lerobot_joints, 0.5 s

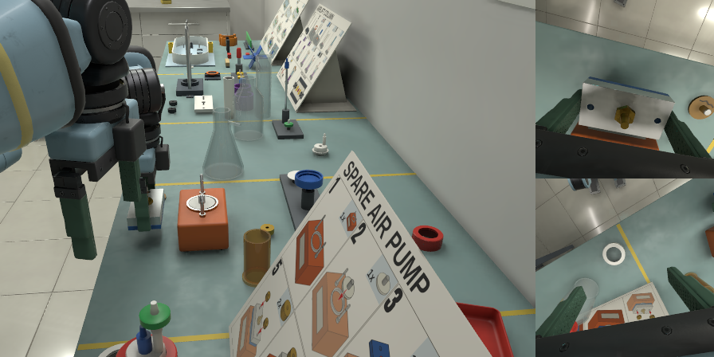R joints 151 1 -87 76 -63 99 -101, 456 63 208, 0 0 -100, 0 100 0, 110. L joints -28 105 73 131 103 -93 71, 382 329 59, 0 -1 -100, -27 96 -1, 100. Torso joints 319. Base. Camera 695 -375 494, -13 88 -45, 99 15 2
{"right_j1.pos": 151.5, "right_j2.pos": 0.8, "right_j3.pos": -87.1, "right_j4.pos": 76.5, "right_j5.pos": -62.7, "right_j6.pos": 99.3, "right_j7.pos": -101.4, "right_grip.pos": 100, "left_j1.pos": -27.9, "left_j2.pos": 105.2, "left_j3.pos": 73.2, "left_j4.pos": 130.6, "left_j5.pos": 103.4, "left_j6.pos": -93.4, "left_j7.pos": 70.8, "left_grip.pos": 91, "t1.pos": 318.5, "forward.pos": 0.0, "left.pos": 0.0, "turn_left.pos": 0.0}

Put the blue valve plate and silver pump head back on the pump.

{"right_j1.pos": 151.5, "right_j2.pos": 0.8, "right_j3.pos": -87.1, "right_j4.pos": 76.6, "right_j5.pos": -62.7, "right_j6.pos": 99.3, "right_j7.pos": -101.3, "right_grip.pos": 100, "left_j1.pos": -25.0, "left_j2.pos": 114.1, "left_j3.pos": 76.3, "left_j4.pos": 110.5, "left_j5.pos": 108.0, "left_j6.pos": -99.9, "left_j7.pos": 60.3, "left_grip.pos": 82, "t1.pos": 318.9, "forward.pos": 0.0, "left.pos": 0.0, "turn_left.pos": 0.0}
